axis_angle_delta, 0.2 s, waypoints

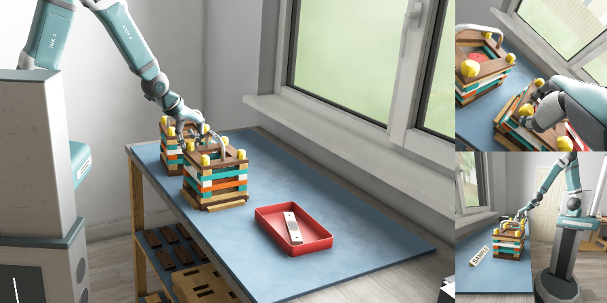R 314 -349 174, 5 1 -100, 50 -87 1, 14, tips 14 26 124, 17 67 125, 6 43 71. Base. Camera -1036 -507 714, 92 3 -38, 4 -100 3

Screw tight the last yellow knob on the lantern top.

position: 0.1 0.2 0.0; rotation: -0.39 0.44 0.81 29.2; gripper: 0.0; thumb: 0.2 1.0 -0.2; index: 0.0 -0.7 -0.2; middle: 0.0 0.0 0.1
base: 0.0 0.0 0.0
